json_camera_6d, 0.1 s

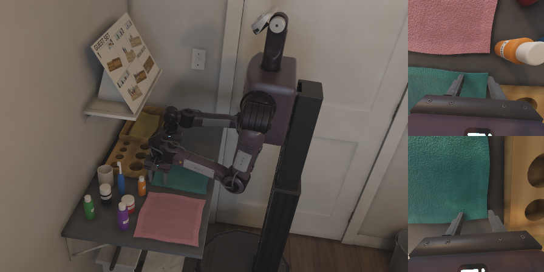R -168 75 1855, -7 82 57, -98 -16 10, 56. L -205 198 1677, -7 82 57, -98 -16 10, 55. Base. Camera 1160, 7 -82 -57
{"right": {"position": [-0.168, 0.075, 1.855], "rotation": [-0.170, 0.552, -0.816, -0.983, -0.158, 0.098], "gripper": 0.056}, "left": {"position": [-0.205, 0.198, 1.677], "rotation": [-0.174, 0.552, -0.815, -0.982, -0.159, 0.102], "gripper": 0.055}, "base": [0.000, 0.000, 0.000]}

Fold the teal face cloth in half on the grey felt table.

{"right": {"position": [-0.168, 0.077, 1.857], "rotation": [-0.171, 0.553, -0.815, -0.982, -0.159, 0.098], "gripper": 0.056}, "left": {"position": [-0.205, 0.201, 1.679], "rotation": [-0.174, 0.553, -0.815, -0.982, -0.160, 0.101], "gripper": 0.055}, "base": [0.000, 0.000, 0.000]}
